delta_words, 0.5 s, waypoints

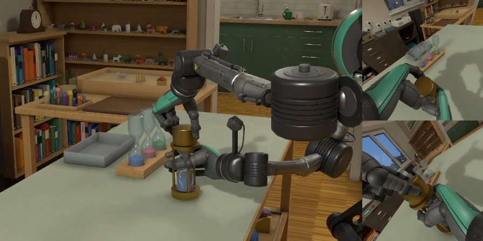R -20 394 1173, -97 22 9, 9 -1 100, 20, tips 14 31 122, 21 84 127, 5 49 125, -12 66 121, -28 70 109. L 14 319 1171, 26 93 26, 72 -1 -69, 48, tips 14 -15 124, 24 -78 126, 6 -79 125, -10 -42 56, -22 -41 51. Base. Camera 477, 0 24 97, 100 -1 0

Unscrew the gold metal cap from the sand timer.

R left 1 down 1 away 1 tipaway 0 close 15t501506499i500500500m500490495r500500500l501499500 L right 1 up 1 away 1 ccw 51 tipleft 1 close 15t506458486i498521496m499521494r500500500l500500500 B500500500
